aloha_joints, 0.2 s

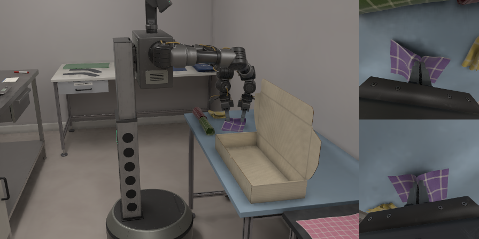R joints 88 3 -125 65 -57 21 -1, 566 -91 47, -14 6 -99, -38 -92 0, 3. L joints 79 -7 -106 80 -70 -17 154, 488 -60 46, 16 -7 -98, 38 93 0, 3. Torso joints 789. Base. Camera -222 -1989 776, 20 92 -34, 98 -21 -1
[1.378, -0.127, -1.845, 1.392, -1.215, -0.303, 2.692, 0.03, 1.540, 0.046, -2.178, 1.127, -0.999, 0.371, -0.023, 0.03, 0.789, 0.000, 0.000, 0.000]

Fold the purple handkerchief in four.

[1.427, -0.110, -1.810, 1.449, -1.253, -0.273, 2.678, 0.04, 1.587, 0.083, -2.132, 1.197, -1.038, 0.362, 0.042, 0.04, 0.789, 0.000, 0.000, -0.001]
